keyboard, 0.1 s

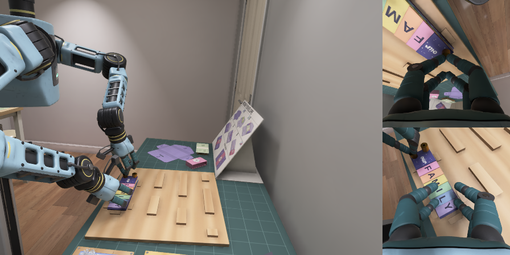R -193 436 654, 30 69 66, 89 5 -46, 29, tips 19 -22 131, 19 23 131, -19 23 131, -19 -23 131. L -206 420 806, 21 95 23, -75 0 66, 0, tips 20 8 131, 19 -9 131, -19 -5 130, -19 5 130. Base. Camera 481, 2 29 96, 100 -7 0

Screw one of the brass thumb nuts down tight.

L> r1 z3 thumb 0 5 1 index 0 -6 2 middle 0 -6 2 ring 0 6 3
